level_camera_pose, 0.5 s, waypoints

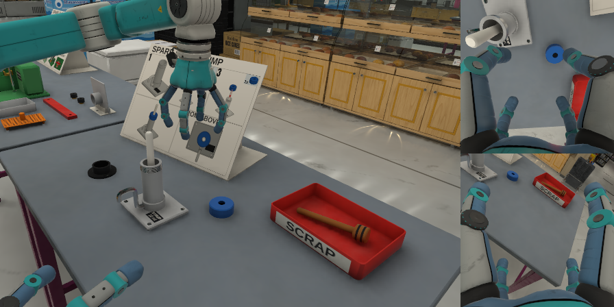R -102 269 193, 45 30 84, 78 34 -53, 126, tips 0 -73 123, 72 0 123, 0 72 123, -72 0 123. L -62 254 632, -2 100 -1, 19 1 98, 81, tips 0 47 123, 48 0 123, 0 -47 123, -47 0 123. Base. Camera 453, 2 45 89, 100 -4 0
R475567298545530584578534447126t500500500i500500500m500500500r500500500 L485564408498600499519501598081t500500500i500500500m500500500r500500500 B500500500

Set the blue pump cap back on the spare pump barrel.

R474567298544530584578534447126 L499597407499600500485500599081
